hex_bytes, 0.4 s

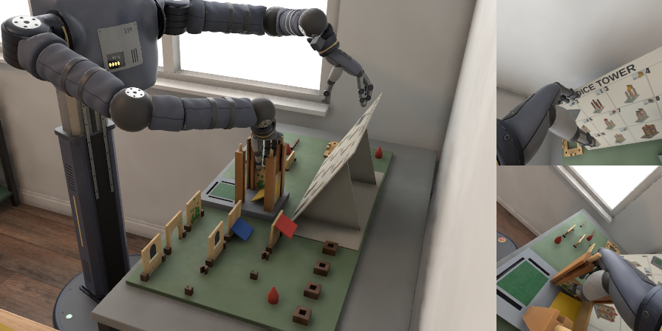R 46 664 1227, -1 100 0, 23 0 97, 17, tips 15 31 125, 21 63 125, 4 62 126, -13 63 121, -28 65 109. L 270 489 1271, -1 100 0, -98 -1 17, 88, tips 15 5 125, 21 -97 127, 4 -99 125, -12 -100 122, -28 -100 105. Base. Camera 784, 1 48 88, 100 -2 0

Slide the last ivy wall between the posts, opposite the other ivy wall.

8097F9674800800800D3280080080080080080080080080080080080080080080080080080080080080013F800800800800800800800800800800800800800800800800800800
